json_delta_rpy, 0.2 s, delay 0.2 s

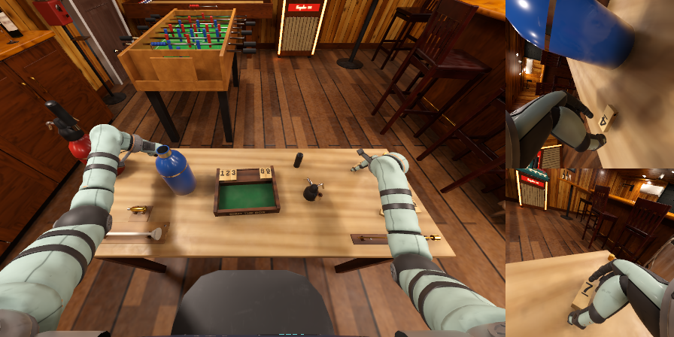R 577 -453 15, 35 23 -91, 55 -84 0, 41, tips 13 3 104, 12 76 106, 5 37 63. L 610 368 44, 42 4 -91, -10 100 -1, 20, tips 12 -16 104, 13 -62 105, 5 -37 62. Base. Head 0 46. Camera 138 0 581, 60 0 -80, 0 -100 0

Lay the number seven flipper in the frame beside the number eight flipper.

{"right": {"position": {"x": 0.6, "y": -1.2, "z": 0.3}, "grip": 0.39, "thumb": {"thumb_x": 0.0, "thumb_y": 1.8, "thumb_z": 0.0}, "index": {"index_x": 0.0, "index_y": -3.5, "index_z": 0.0}}}
